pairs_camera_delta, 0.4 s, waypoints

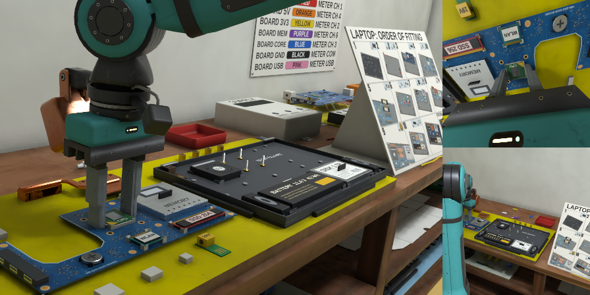R -129 76 626, -10 96 26, -62 15 -77, 37. Camera 1086, 10 -96 -27

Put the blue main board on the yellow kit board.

position x=-1 y=+5 z=+1 rotation rx=-0.2 ry=-0.5 rz=-0.3 grip=+10
